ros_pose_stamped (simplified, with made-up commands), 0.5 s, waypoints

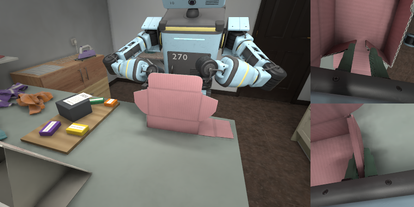R 519 -106 878, 47 3 -88, 7 -100 0, 9. L 486 94 921, 3 -10 -99, -100 -1 -3, 30. Base. Camera 1114 113 1305, -83 -27 -49, -31 95 -1
right_pose: {position: {x: 0.5187, y: -0.1060, z: 0.8779}, orientation: {x: -0.969, y: -0.035, z: -0.244, w: 0.007}}
right_gripper: {position: 0.0090}
left_pose: {position: {x: 0.4856, y: 0.0936, z: 0.9212}, orientation: {x: 0.710, y: -0.703, z: 0.044, w: 0.026}}
left_gripper: {position: 0.0299}
base: {forward: 0.0000, left: 0.0000, turn_left: 0.000}

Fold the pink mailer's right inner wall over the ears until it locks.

right_pose: {position: {x: 0.5206, y: -0.1102, z: 0.8650}, orientation: {x: -0.943, y: -0.029, z: -0.332, w: -0.012}}
right_gripper: {position: 0.0085}
left_pose: {position: {x: 0.4849, y: 0.0948, z: 0.9041}, orientation: {x: 0.710, y: -0.702, z: 0.042, w: 0.022}}
left_gripper: {position: 0.0301}
base: {forward: 0.0002, left: 0.0001, turn_left: 0.000}
